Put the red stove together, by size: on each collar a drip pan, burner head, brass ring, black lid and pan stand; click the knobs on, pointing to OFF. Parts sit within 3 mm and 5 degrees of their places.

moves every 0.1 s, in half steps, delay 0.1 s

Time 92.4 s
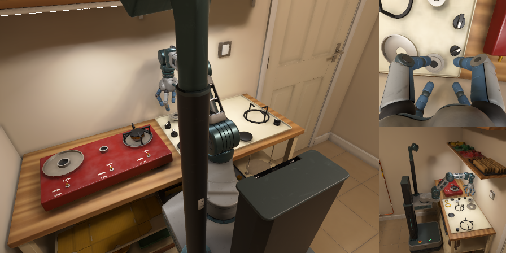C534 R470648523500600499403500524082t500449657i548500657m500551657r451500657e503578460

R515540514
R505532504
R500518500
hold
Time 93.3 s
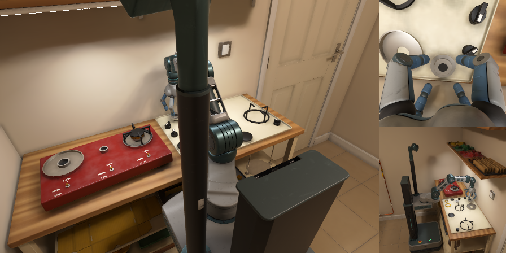C534 R475657528500600500403500523088t500446657i553500657m500553658r447500657e505581463

R498544501
R500540500m500499500
R500530500t500510499i485500498m500484498r515500498
R499522498t500503500i497500500m500497500r503500500
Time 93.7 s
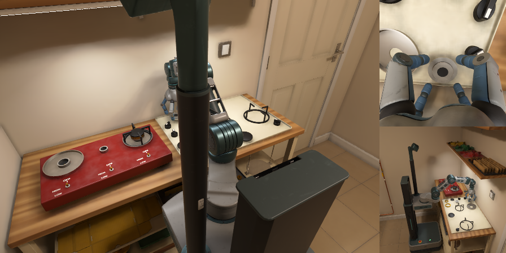C534 R474665528500600500403500523088t500446657i553500657m500553658r447500657e505583464

R500512500t500515497i478500495m500478495r522500495
Rt500497501i505500501m500505501r495500501
Rt500496501m500507501
Rt500506499i492500499m500491498r508500499
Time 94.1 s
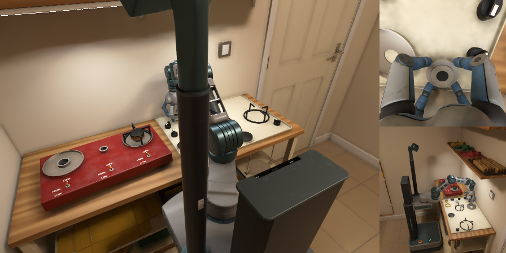C534 R474668527500600500403500523072t500453657i545500656m500544657r455500656e505584464

Rt500526492i463500487m500462486r537500487
Rt500540483i443500469m500443468r557500469
Rt500542479i441500461m500441461r559500462
Rt500541480
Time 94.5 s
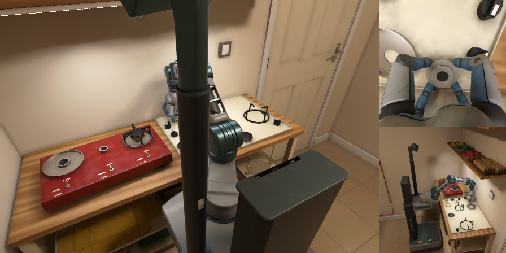C534 R474669528500600500403500523068t500456656i544500657m500543657r456500657e505584465

hold
hold
R498474497
R491448492
R474426475
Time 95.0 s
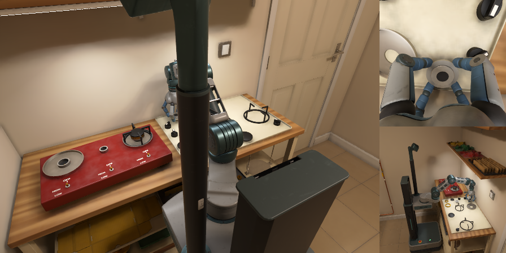C534 R474667527500600500403500523067t500456656i543500657m500543657r457500657e505583464

R453418457
R435420439499500498500
R422430428
R417444422
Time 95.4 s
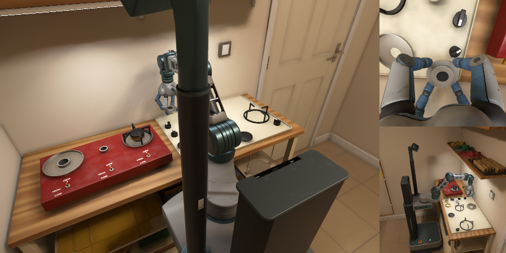C534 R468653521499600501403499523067t500456656i543500657m500543657r457500657e502576457

R416452420
R412458418e468488464
R411464417
R411470417
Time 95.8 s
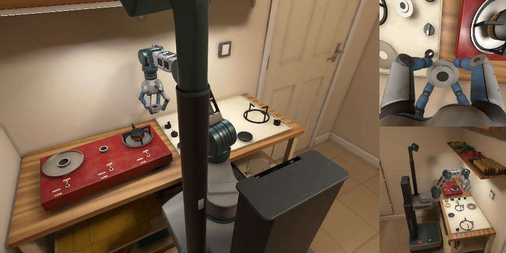C534 R448640503500600500403500523067t500456656i543500657m500543657r457500657e495572448

R408472416
R407476415
R410478415
R410482415
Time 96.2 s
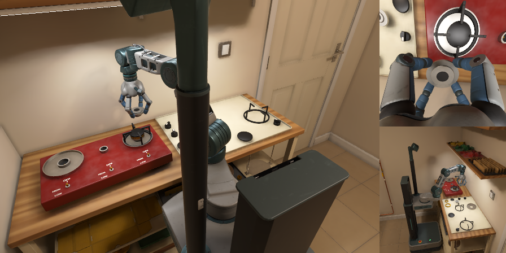C534 R429634485500600500403500523067t500456656i543500657m500543657r457500657e486570440

R407486415
R407490415
R407492415
R407496415
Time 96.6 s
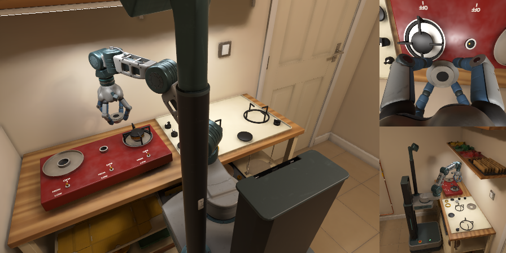C534 R409631467500600500403500523067t500456656i543500657m500543657r457500657e473571433

R409500413
R409504413
R407510415
R408518416
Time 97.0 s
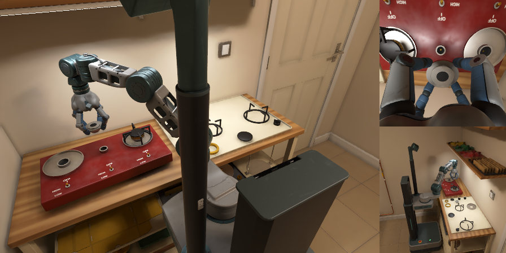C534 R390631448500600500403501523067t500456656i543500657m500543657r457500657e457576425

R411526417e422512431
R420534425e431512430
R431542434e442526446
R452550456e463530470
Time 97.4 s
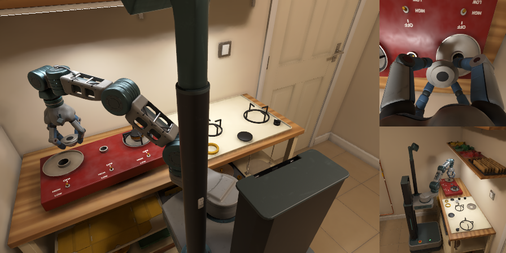C534 R371636431501600500403501523067t500456656i543500657m500543657r457500657e440580412

R470550473e475522483
R483540483e490510493
R491530492e499504498
R497516500e503500500
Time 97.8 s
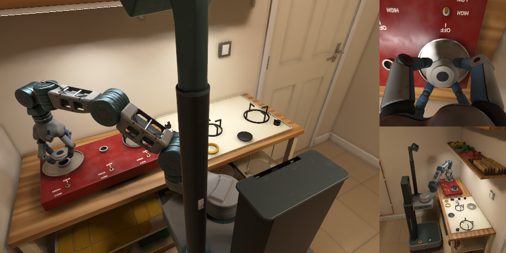C534 R364647424501600500403501523067t500456656i543500657m500543657r457500657e434585408

hold
hold
Rt500540481m500441460r558500461
hold
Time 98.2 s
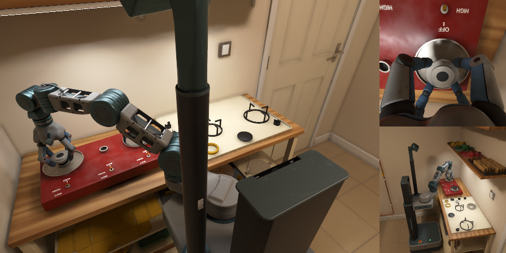C534 R363649424500600500403500523067t500456656i543500657m500543657r457500657e434586408

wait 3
R503498500
R503502500
R502506499
R500510500
R500510500
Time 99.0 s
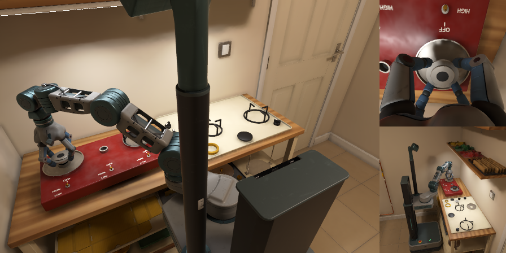C534 R364649424500600500403500523067t500456656i543500657m500543657r457500656e434585408

R501510502
R500510500
R502512499
R502512499
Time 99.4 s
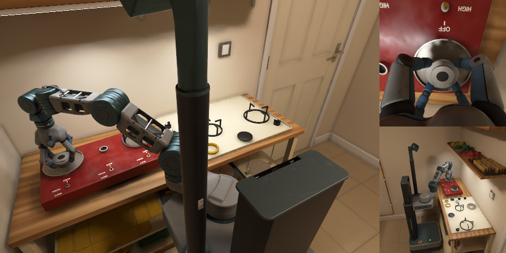C534 R363652424500600500403500523067t500456656i543500657m500543657r457500656e434585408

R501510502
R501506502
hold
R502502499
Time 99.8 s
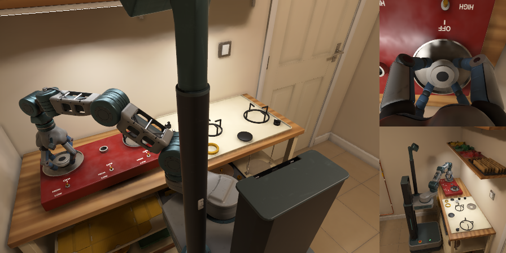C534 R363654424500600500403500523067t500456656i543500657m500543657r457500656e434586408

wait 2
R500500500t500527491i457500480m500457479r543500480
Rt500507498i489500497m500489497r511500497
Rt500499500i501500500m500502500r498500500
Rt500497500i503500500m500504500r497500500
Rt500494500i507500500m500508500r493500500
Rt500491500i509500500m500510500r491500500
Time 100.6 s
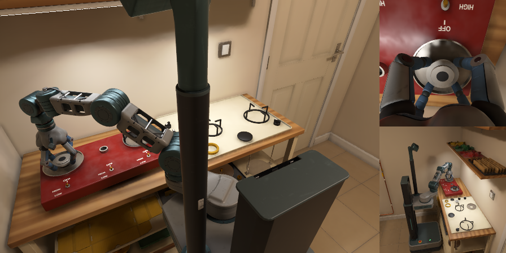C534 R363654424500600500403500523073t500453656i546500657m500545657r454500657e434586408

R500498500t500494501m500507500
Ri504500501m500504501r496500501
R503486500t500500501
R508464501
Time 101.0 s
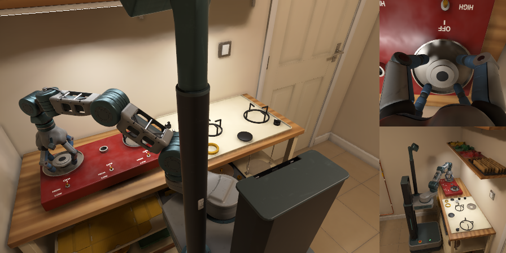C534 R363654424500600500403500523089t500446657i554500657m500554657r446500657e434586408

R529452506i499500500m500499500r501500500
R562454514
R594464523500502500500
R615470527
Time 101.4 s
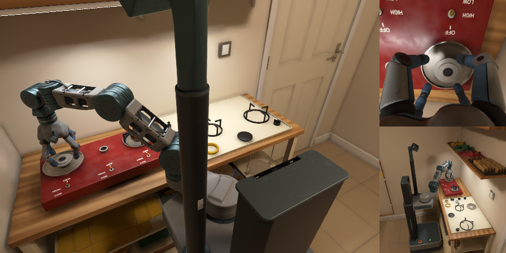C534 R370646425500600500403500523089t500446657i554500658m500554658r446500657e440579409

R622476527
R625482527499502498500
R627486528
R627488528499502498500
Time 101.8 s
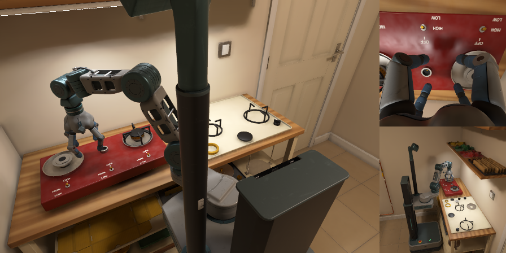C534 R394641431499600500403499525089t500446657i554500657m500554657r446500657e464565411

R627488528499502498500
R626490529499504498500
R626494529
R626496529
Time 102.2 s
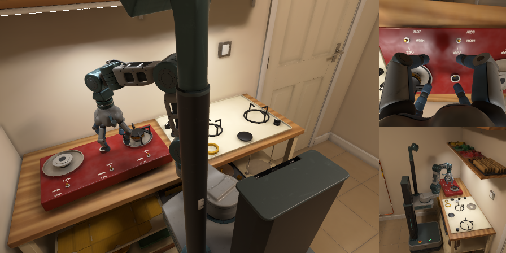C534 R421639437499600500404499527089t500446657i554500657m500554657r446500657e488560411

R626498529500502497500
R626498529500504497500
R627500528
R629504529499502498500
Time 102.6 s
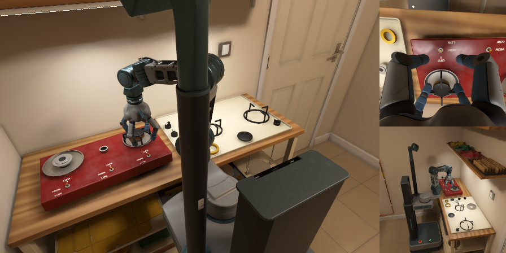C534 R447638443499600501404499528089t500446657i554500657m500554657r446500657e510560408

R627506531499502498500
R626508529499504498500
R625512527
R625518527500502497500
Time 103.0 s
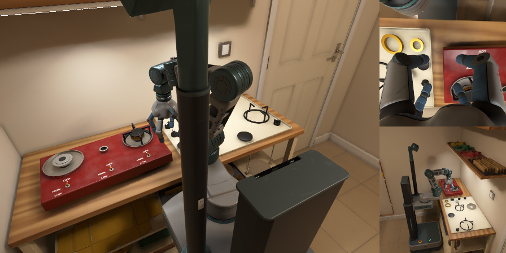C534 R474640449499600500405499530089t500446657i554500657m500554657r446500657e528564401

R623524528500502497500
R621528530
R615536527500504497500
R602544524
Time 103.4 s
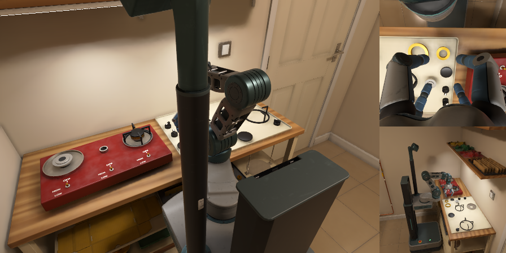C534 R496644454499600500405499531089t500446657i554500657m500554657r446500657e537566393

R581550519
R558552514e530482530
R534548509502502499500e545480541
R518538504e536484538
